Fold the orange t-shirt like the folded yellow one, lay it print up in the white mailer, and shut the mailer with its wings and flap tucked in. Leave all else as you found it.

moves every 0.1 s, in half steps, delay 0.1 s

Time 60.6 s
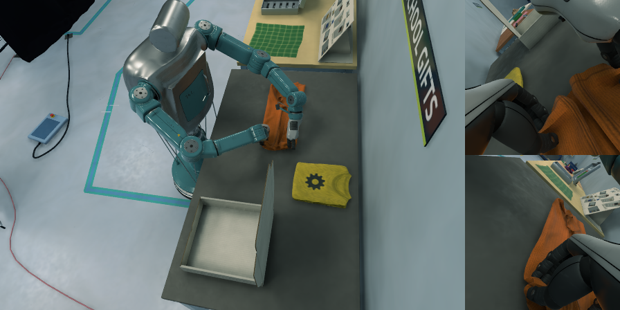C554 R495802484501600502535498594008t515532625i521554626m505557625e423744436 L528802475500600498515502599012t515470624i521443625m504442625e497744559

Rt500507499i500494499m500496500 L501504506t500496500i500505500m500505500
Rt500508499i500494498m500495500 Lt500496500i500507499m500505500
R500504502t500504499m500495500 Lt500495500i500507499m500505500
Ri499498499m500495500 Lt500494500i500507498m500505500
R500504500t501506499 Lt500499500i500503499m500506500
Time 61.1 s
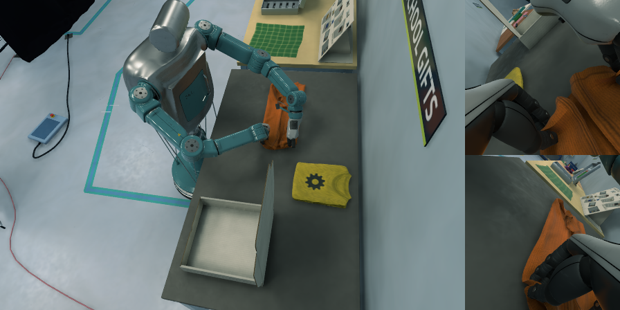C554 R496802485501600501535498594003t514533626i522550625m505551626e424745437 L528802476500600498515502599006t515468625i521448626m504448626e498744560

Rt501512497i499496498m500499498 Lt500495499i500504499m500502499
Rt502518495i499491497m500497498 Lt501488497i499509497m500503498
Rt503522493i499488495m500495497 Lt501482495i498513495m501504497
Lt502479493i498514494m501506496
Lm501506497
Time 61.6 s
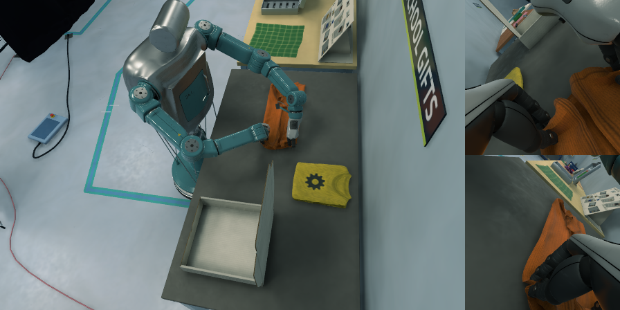C554 R496802484501600501535498594000t514535625i522550625m504551625e424745437 L528802476500600498515502599004t515468625i521449626m504449626e498744560

hold
hold
R501492504 L501494504
R501480506500502500500 L502482508
R502464510498504500500t502520493e504476493 L503466512
R501456514e507470494 L503456514
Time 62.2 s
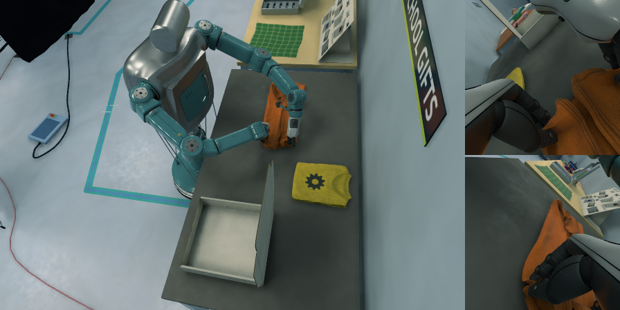C554 R496798485501600501536499593000t515536625i522550625m504551625e424742436 L528798477500600498515502599004t515467625i522448626m505448626e499743563

R502454516500504500500 L504452517
R502456518499504502500 L505454519e517476529
R505454519499504502500 L505456521e518476531
R504456524499504502500 L506456523498500500500
R504458526496504501500 L506458525
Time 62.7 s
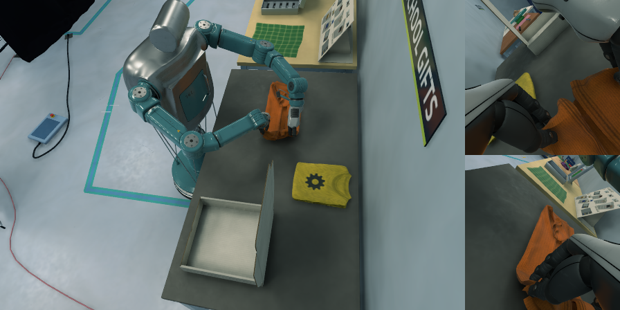C554 R497786491499600499540501592000t515536625i522550625m504551625e427735436 L529786482500600498514502599004t515467625i522448626m505448626e504738570

R505460528 L507460527
R505462530498502500500 L507462529499500502500
R508462531497504503500 L508462531
R508462533497506503500 L508464533496500501500
R507464535496506501500 L509466535
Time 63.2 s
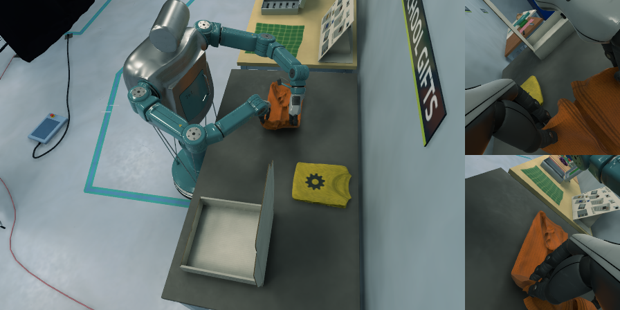C554 R498777497498600496542504591000t515536625i522550625m504551625e430730438 L531777489499600496514504599004t515467625i522448626m505448626e506735577

R506470533498506500500 L508470533496500501500
R507476529498504500500e517476518 L507474529
R505484521498502500500 L503484522
R504490516498502500500 L503490514498502500500
R502496508 L502496508
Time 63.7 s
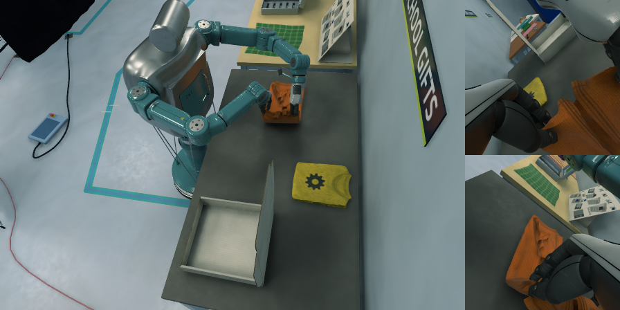C554 R499770505497600494546507589000t515536625i522550625m504551625e435724443 L533770497499600494514506599004t515467625i522448626m505448626e507733585

R500498502
hold
hold
hold
hold
B498506500
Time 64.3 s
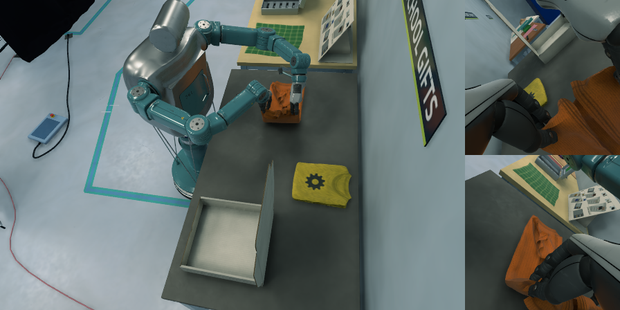C554 R500770506497600494546507589000t515536625i522550625m504551625e435724443 L533770497499600493515507599004t515467625i522448626m505448626e507733586

B494518500
B490532500
B486543500
B484551500
B483554500
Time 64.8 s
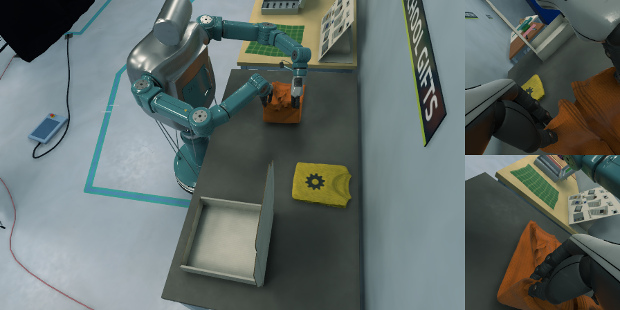C554 R503770518497600494546507589000t515536625i522550625m504551625e438724456 L536770510499600493515507599004t515467625i522448626m505448626e510733599

B483551499
B485545499
B489535500
B494521500
B498507500
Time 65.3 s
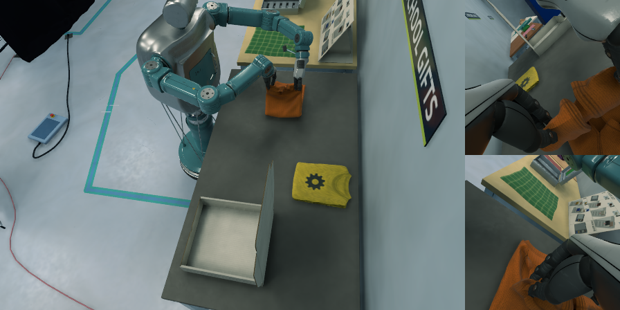C554 R509770547497600493546507588000t515536625i522550625m504551625e445724485 L542770539499600493515507599004t515467625i522448626m505448626e517733628

hold
hold
hold
hold
hold
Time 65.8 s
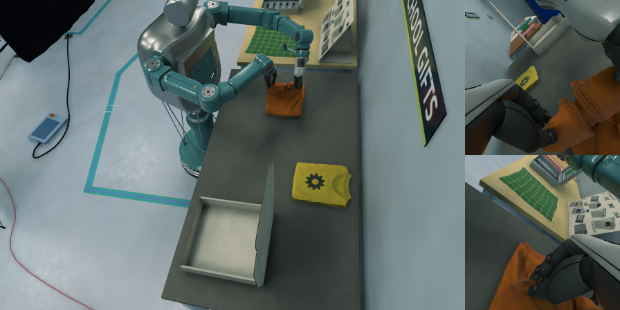C554 R509770547497600494546507588000t515536625i522550625m504551625e444724485 L542770539499600493515507599004t515467625i522448626m505448626e517733628

hold
hold
R502506508498500500500 L502506508498500500500
R504514516497500503500 L504514516496500501500
R506522523493500504500 L506522523492500502500
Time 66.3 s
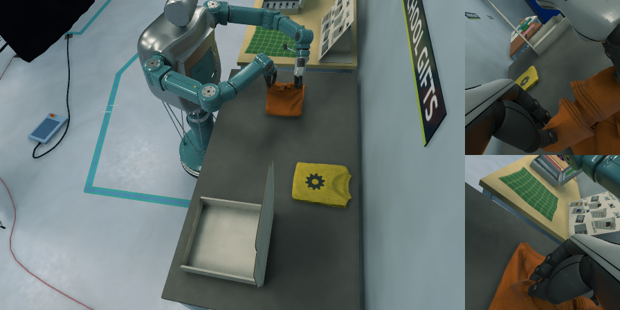C554 R509770547497600493546507588000t515536625i522550625m504551625e445724486 L542770539499600493515507599004t515467625i522448626m505448626e516733629

R507528527491500504500 L507528529490500500500
R507530529491500504500 L506530532488500501500
R508530531491500504500 L508530531488500503500
R508530531489500505500 L508532531490500502500
R507532529489500505500 L508532531490500502500
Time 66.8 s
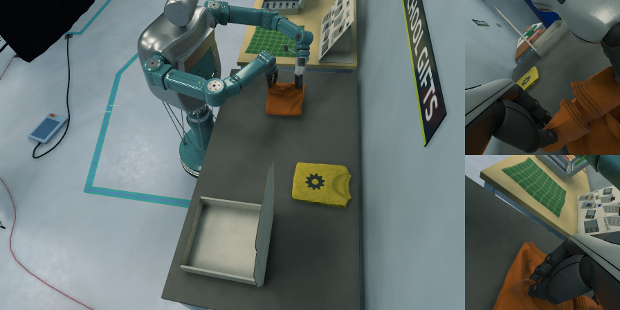C554 R511777554493599486546516588000t515536625i522550625m504551625e450725495 L544777546497599484515516597004t515467625i522448626m505448626e515739638

R507532529491500504500 L505532530488500501500
R505532530491500504500 L505532530488500501500
R505532528489500505500 L505534528488500503500
R507532527489500505500 L507534527488500503500
R506530525491500504500 L506530525490500500500
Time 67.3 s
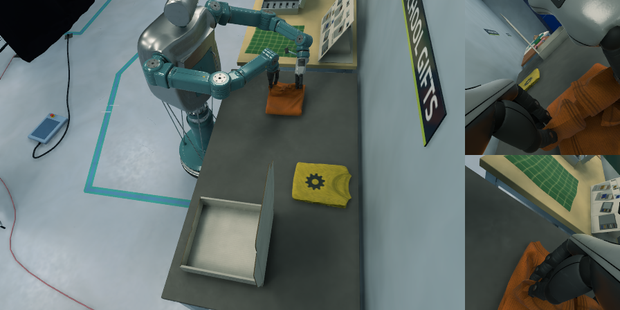C554 R512787562487596475544528585000t515536625i522550625m504551625e455728510 L546787555496596473514528595004t515467625i522448626m505448626e510747647

R505526521493500504500 L505526521492500500500
R504520516495500503500 L504520516494500501500
R502514510494500501500 L502514510494500501500
R501506506 L501506504
L499504502500500500500
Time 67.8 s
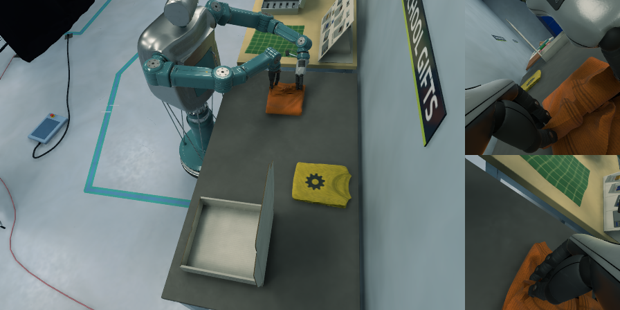C554 R513792567484594470543534583000t515536625i522550625m504551625e456729518 L547792559495594466514534593003t515467625i522448626m505448626e508750649

L500500500
hold
hold
hold
R500504502502500500500 L500504502502500500500
R500508502506500499500 L501508504
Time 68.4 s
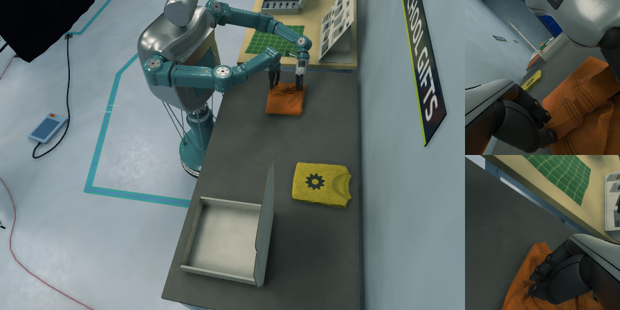C554 R513792567485594469543534583000t515536625i522550625m504551625e456729518 L547792559495594466514534593003t515467625i522448626m505448626e508750649

R501512504507500496500 L501512506504500499500
R501514504509500496500 L501514506506500500500
R501516504509500496500 L501514506508500500500
R501514504507500496500 L501512506506500499500
R499510504506500499500 L501510506504500499500
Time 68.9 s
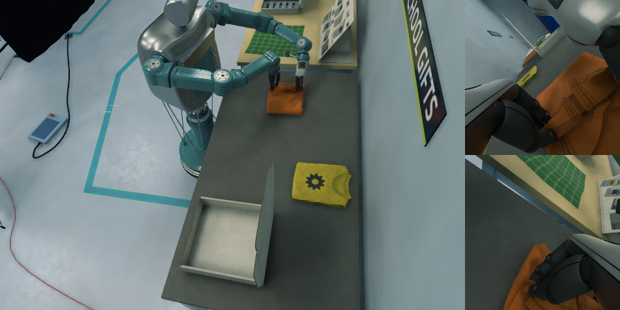C554 R514796568488596476544527586000t515536625i522550625m504551625e455732516 L547796560495596471514529595004t515467625i522448626m505448626e508750648

R500506502504500499500e499498494 L501508504
L500504502502500500500
hold
hold
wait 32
R503502503509500496500t502519493i498491496m500496497 L500500502508500498500t501482494i498513495m500506496
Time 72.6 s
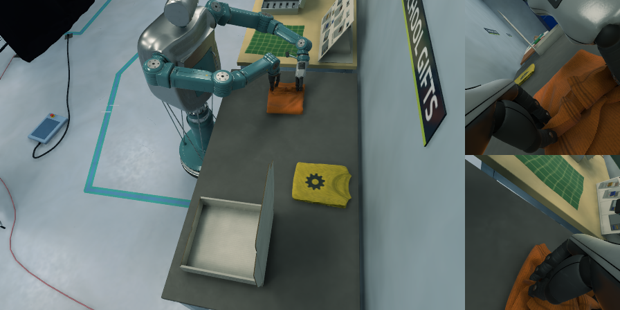C554 R514797569489597478544525586000t515536625i522550625m504551625e455733515 L547797561496596473514527595004t515467625i522448626m505448626e508750649

R504502507518500489500t501508496i498500499m500504499 L501500506516500498500t501491497i499503498m499498498e510480498
R504502509522500488500t501495499i500516502m500512500 L502500510520500497500t500504499i499488500m499488499
R505500511524500488500t501487499i499519500m500517500 L504502516522500497500t500510499i499483500m500487499
R504500516526500487500t501485500i500517499m500516500 L502502518524500496500t500512500i499483499m500485500
R504498516526502487500t500491500i499508499m500509500 L504500517524500496500t500508500i499490499m500491500
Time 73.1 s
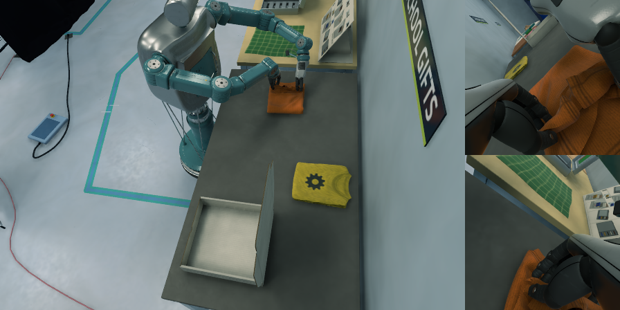C554 R515797572498600495546505589022t515529624i521565626m504565625e452739507 L548797565498599488515512598022t515472624i522435626m504436625e511745648

R504498517524500488500i500503500 L503498520524500496500t500502500i500497499
R505500519522500488500 L503498522522500497500m500499500
R505500521520500489500 L505498521520500497500i500501500
R505498519518500489500m500499501 L505500519520500497500
R504500517515500492500 L504500517516500498500
